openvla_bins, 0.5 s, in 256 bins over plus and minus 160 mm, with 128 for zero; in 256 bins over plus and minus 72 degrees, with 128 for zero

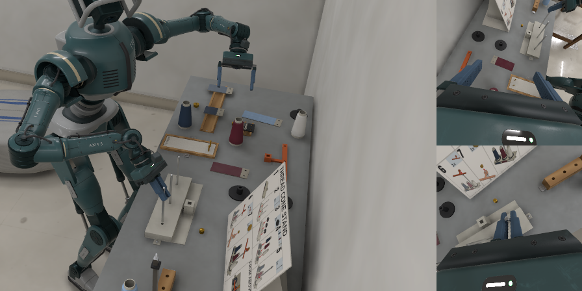R -167 156 1645, 48 84 24, -50 49 -72, 7. L 63 -221 1943, -9 98 -16, -100 -10 -2, 110. Base. Camera 1283, 9 -79 -60

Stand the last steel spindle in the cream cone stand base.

127 139 136 128 128 128 1 128 128 128 128 128 128 255 128 128 128
